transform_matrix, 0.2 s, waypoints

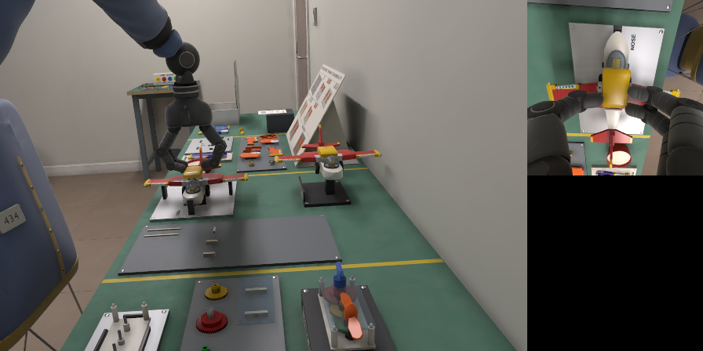R 493 176 78, -1 -1 -100, -100 -5 1, 34, tips 0 -29 159, 15 27 160, -15 27 161. Base. Camera 728 -858 398, -6 95 -32, 100 4 -6
matrix: 0.048 -0.999 -0.009 0.493 -0.999 -0.048 -0.011 0.176 0.011 0.009 -1.000 0.078; gripper: 0.034; thumb: 0.000 -0.029 0.159; index: 0.015 0.027 0.160; middle: -0.015 0.027 0.161
base: 0.000 0.000 0.000

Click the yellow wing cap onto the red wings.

matrix: 0.048 -0.999 -0.007 0.492 -0.999 -0.048 0.000 0.199 0.000 0.007 -1.000 0.071; gripper: 0.019; thumb: 0.000 -0.015 0.152; index: 0.015 0.016 0.155; middle: -0.015 0.015 0.156
